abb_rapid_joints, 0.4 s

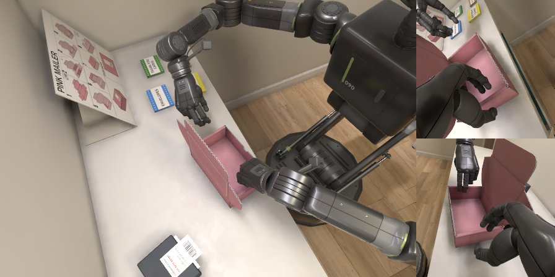R joints 91 57 -72 85 126 -72 -27, 517 -219 120, -28 32 -91, 54 83 13, 37, tips 15 21 124, 24 73 125, 6 73 125, -10 40 66, -22 39 60. L joints 100 32 -88 92 108 -63 -33, 504 34 71, 0 4 -100, -2 100 4, 36, tips 15 -21 124, 24 -72 126, 7 -72 125, -10 -40 66, -21 -38 59. Torso joints 182. Base. Camera 731 202 781, -23 -45 -86, -85 52 -5
T_ROB_R: MoveAbsJ [90.6,57.5,-72.2,85.2,125.8,-71.6,-27.0], vmax, fine, tool0;
T_ROB_R: g_MoveTo 37.1;
T_ROB_R: Set_thumb [14.7,20.8,124.0];
T_ROB_R: Set_index [24.1,72.9,125.2];
T_ROB_R: Set_middle [5.9,72.9,124.9];
T_ROB_R: Set_ring [-10.1,40.2,65.6];
T_ROB_R: Set_little [-21.7,38.9,59.8];
T_ROB_L: MoveAbsJ [100.2,32.5,-87.8,92.2,108.4,-62.5,-33.0], vmax, fine, tool0;
T_ROB_L: g_MoveTo 35.6;
T_ROB_L: Set_thumb [15.3,-21.1,124.0];
T_ROB_L: Set_index [23.9,-71.8,125.5];
T_ROB_L: Set_middle [6.9,-71.5,125.4];
T_ROB_L: Set_ring [-10.2,-40.3,65.7];
T_ROB_L: Set_little [-21.2,-38.4,58.5];
Set_torso [181.9];
Set_base [0.0,0.0,0.0];

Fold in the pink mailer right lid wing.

T_ROB_R: MoveAbsJ [89.2,62.1,-72.5,85.7,128.9,-67.2,-15.2], vmax, fine, tool0;
T_ROB_R: g_MoveTo 38.3;
T_ROB_R: Set_thumb [14.8,20.3,124.1];
T_ROB_R: Set_index [24.2,73.9,125.2];
T_ROB_R: Set_middle [5.9,73.9,124.9];
T_ROB_R: Set_ring [-10.2,40.1,65.6];
T_ROB_R: Set_little [-20.8,38.6,59.2];
T_ROB_L: MoveAbsJ [102.9,32.3,-86.5,93.0,109.1,-61.9,-27.6], vmax, fine, tool0;
T_ROB_L: g_MoveTo 40.5;
T_ROB_L: Set_thumb [15.3,-19.1,124.0];
T_ROB_L: Set_index [23.9,-74.7,125.5];
T_ROB_L: Set_middle [5.9,-74.6,125.4];
T_ROB_L: Set_ring [-10.3,-40.3,66.1];
T_ROB_L: Set_little [-21.5,-38.5,58.9];
Set_base [-0.1,0.0,0.0];
